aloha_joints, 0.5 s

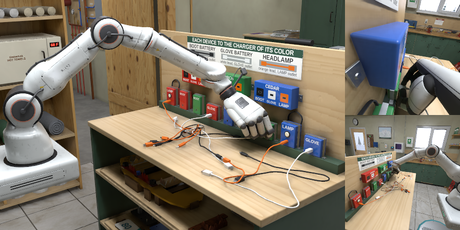R joints 19 46 74 -65 48 112, 795 -359 46, 45 -5 -89, -16 -99 -2, 0, tips 21 52 153, 26 80 157, 9 64 89, -14 62 79, -31 59 72. Torso joints 517. Base. Camera -276 -1300 570, 55 78 -30, 81 -58 -2
[0.326, 0.804, 1.291, -1.132, 0.835, 1.961, 0.00, 0.021, 0.052, 0.153, 0.026, 0.080, 0.157, 0.009, 0.064, 0.089, -0.014, 0.062, 0.079, -0.031, 0.059, 0.072, 0.517, 0.000, 0.000, 0.000]

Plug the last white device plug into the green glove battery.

[0.325, 0.800, 1.295, -1.132, 0.834, 1.959, 0.01, 0.022, 0.049, 0.153, 0.026, 0.083, 0.157, 0.009, 0.064, 0.089, -0.014, 0.062, 0.078, -0.031, 0.059, 0.073, 0.517, 0.000, 0.000, 0.000]
